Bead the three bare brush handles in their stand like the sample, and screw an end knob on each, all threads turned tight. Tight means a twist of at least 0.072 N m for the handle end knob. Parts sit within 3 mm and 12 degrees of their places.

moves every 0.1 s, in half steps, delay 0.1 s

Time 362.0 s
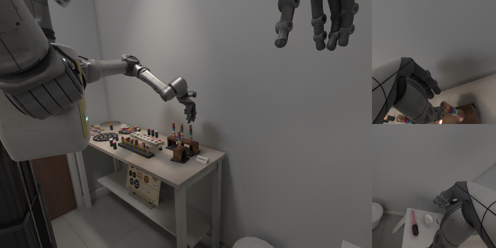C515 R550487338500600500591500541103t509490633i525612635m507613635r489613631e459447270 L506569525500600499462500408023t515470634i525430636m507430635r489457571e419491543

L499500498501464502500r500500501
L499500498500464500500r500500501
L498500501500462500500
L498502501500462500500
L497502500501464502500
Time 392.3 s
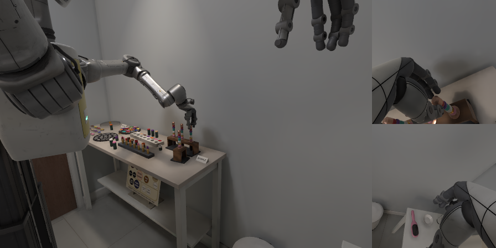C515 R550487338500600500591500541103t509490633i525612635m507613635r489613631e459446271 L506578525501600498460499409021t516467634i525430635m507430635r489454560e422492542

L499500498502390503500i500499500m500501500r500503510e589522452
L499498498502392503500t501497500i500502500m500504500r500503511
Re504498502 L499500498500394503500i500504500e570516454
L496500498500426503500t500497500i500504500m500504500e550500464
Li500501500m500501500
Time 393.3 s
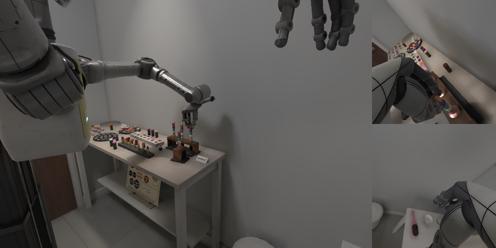C515 R550487338500600500591500541103t509490633i525612635m507613635r489613631e459447271 L506578525500600500557500418009t517461633i525435635m507435635r489457568e443494530

L493498500500610500500t501483493m499509495r500500497
L493498500499610498500t501480492i498510496m500511495r500499497
L496498501499610498500t501480492m500512495r500499497
L496498501499610498500t501479492i498511496r500499497e412484537
L496498501499610498500t501480492i498510497r500499497
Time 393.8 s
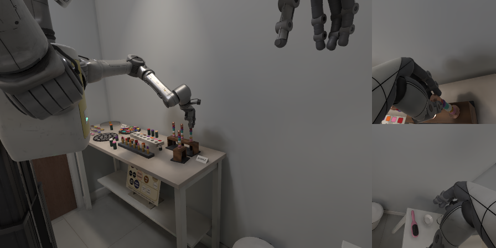C515 R550487338500600500591500541103t509490633i525612635m507613635r489613631e459447271 L506578525499600500464500407008t517460633i525436634m506436634r489456564e425491540

L496498501499610498500t501481493m500511496
L494500502496610498500t500482493i499508497m500510496r500499499e434480515
L495500504496612498500t500484494m500509496r500498499
L497498502497608500500t500487496i499506498m500506497r500499499
L498494501498574497500t500495498i499502499m500503499r500501500
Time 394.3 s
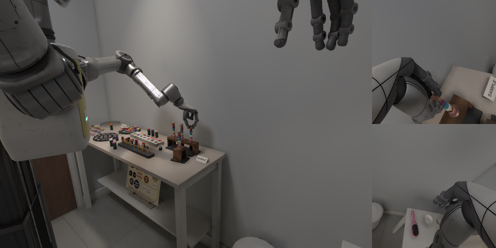C515 R550486338500600500591500541103t509490633i525612635m507613635r489613631e459447271 L505579525499600501402499481008t517461633i525437634m506436635r489454560e407485546

L501494502498526497500t500499500i499499500m500500501
L499498498498468501500t500500499m500499500e490526507
L497498500500420500500i500499501e487554513
L496498501500396497500t500500499i500499500m500499499
L500496500500390497500t500501500i500498500m500498500e545536493
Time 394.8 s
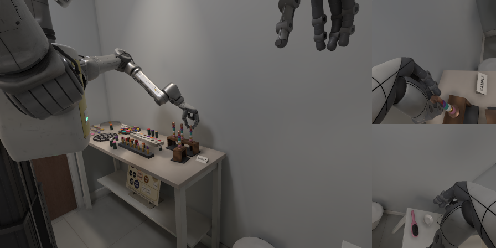C515 R550487338500600500591500541103t509490633i525612635m507613635r489613631e459447271 L505578525499600500401499486012t516463633i525435635m506435635r489455560e406485546

L502498499500388500500t499503500i500496500m500497500
L502498496501388502500i500496500e586518474
L500500497503390500500i500499500
L500498497504390502500i500501500e598516460
L499496498502390503500i500502500
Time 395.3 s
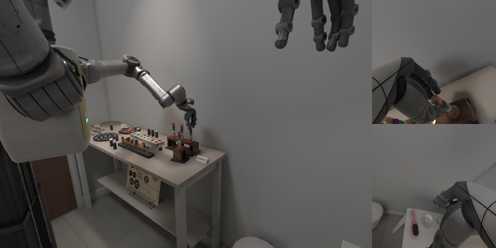C515 R550487338499600500591501541103t509490633i525612635m507613635r489613631e459448271 L506578525501600499459499409019t516466633i525430635m506431635r489455560e422492542

L499498498501388502500t500502501i501499500r500501508e586516454
L497500500501388502500t500499501i501501500m500504500r500502511
L500498500502394503500i500503500e572518453
L499498498501428504500t500497501i500503501r500500504e550502464
L499496498500470503500t500497500i500503500m500502500e529488478
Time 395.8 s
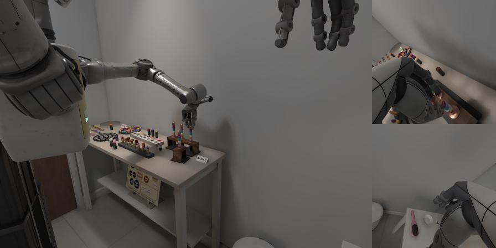C515 R550487338500600500591500541103t509490633i525612635m507613635r489613631e459447271 L506578525501600500555499416017t516466634i526432635m506434635r489457570e442497531

L497496500500494500500t501490497i499503499m500505498r500500499
L496498501500502500500t502480493i498508497m500510496r500500497
L496498501500536500500t501485495i499505498m500508497
L498498501500578500500t501486495i499506498m500508497r500500497e467482523
L496498501500602500500t501485494i499507497m500509496r500500497e445490537
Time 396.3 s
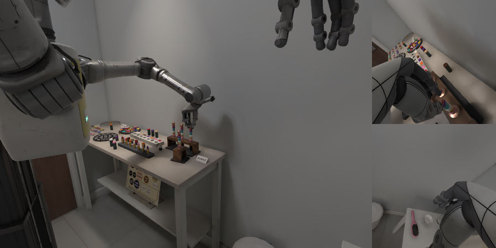C515 R550487338500600500591500541103t509490633i525612635m507613635r489613631e459447271 L506578525500600500557500418010t517461633i525435635m507436635r489457569e443494530

L494498499499610498500t501483494i499509497m500510496r500500497
L494498499499610498500t501482493m499511495r500500497
L496498501500610497500t501482493r500499497e413484541
L496498501498610497500t501483494m499510496r500499497
L496498501499612498500t500484495i498507498m500508497r500499497e407486533
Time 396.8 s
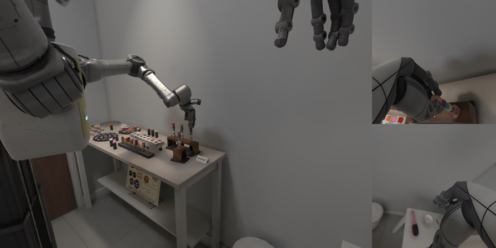C515 R550486338500600500591500541103t509490633i525612635m507613635r489613631e459447271 L506578525499600501464500407008t517461633i526436634m506437635r489456564e425491540

L496498501499610498500t500485495r500499498
L495498504499610498500t500487496m500507497r500499498e437480516
L495498504496610498500t500489496i499506498m500506497r500498499
L497498502496608498500t499491497i499505498m500505497e498444491
L500496503498574497500t499492498i500504499m500505498
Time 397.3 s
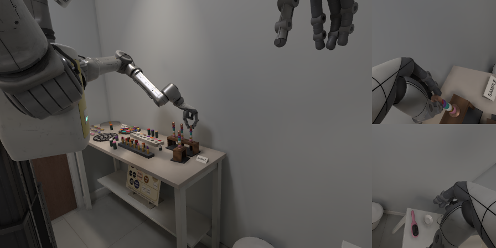C515 R550486338500600500591500541103t509490633i525612635m507613635r489613631e459447271 L505578525499600501402499481009t517461633i525436635m506437635r489454561e407485546

L501494502498530497500t499491497
L500496500499506498500t499490497i499505499
Lt499494498i499503499m500504498
Lt499496499i499502499m500503499
Lt499498500i500501500m500501500
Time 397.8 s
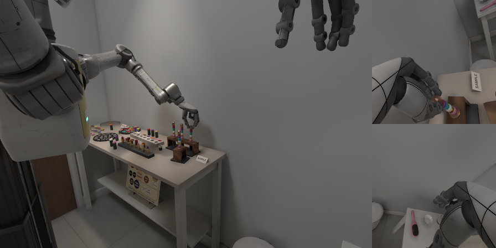C515 R550487338500600500591500541103t509490633i525612635m507613635r489613631e459447271 L506578525500600500401500514009t517462634i525436635m506437635r489453561e409478544

L499498498500496500500t500499500i501500500m500499500
L498500497500462503500t500500499i500499500
L497500500501420502500
L497498500502396499500t500501500i500499500m500499500e506556508
L500496500500390497500t500502500i500498500m500498500
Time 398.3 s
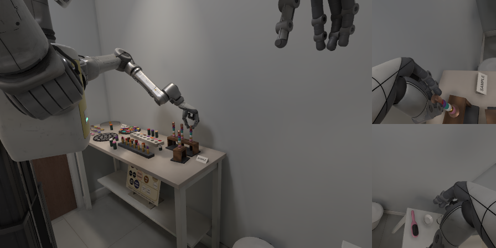C515 R550487338500600500591500541103t509490633i525612635m507613635r489613631e459447271 L506578525498600500401498486012t516463633i526434635m506435635r489453561e406485546

L500498497500388497500t499504500i500495500m500496500e572520483
L500500497503390500500t499504500i500497500
L500498497503390500500t500502500i500499500
L499498498501390502500t500501500m500498500r500502504e597520459
L499498498501390502500i500499500r500501506
